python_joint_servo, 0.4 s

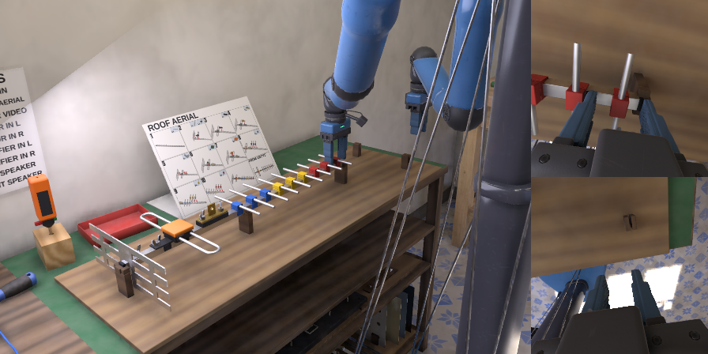R joints 43 -5 117 0 -112 -42, 313 -430 170, 0 0 -100, -1 -100 0, 31. L joints -47 39 42 0 -81 46, 468 -196 106, 0 0 -100, -1 -100 0, 57. Torso joints 829. Base. Camera -415 1012 666, 65 -66 -38, -72 -69 -4
right.servo_j([0.743, -0.080, 2.036, -0.002, -1.957, -0.731])
right.gripper.move(0.031)
left.servo_j([-0.814, 0.683, 0.736, 0.003, -1.421, 0.804])
left.gripper.move(0.057)
torso.move(0.829)
base.move(0.000, 0.000, 0.000)

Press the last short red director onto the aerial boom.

right.servo_j([0.743, -0.081, 2.038, -0.003, -1.957, -0.731])
left.servo_j([-0.816, 0.602, 0.950, 0.002, -1.494, 0.807])
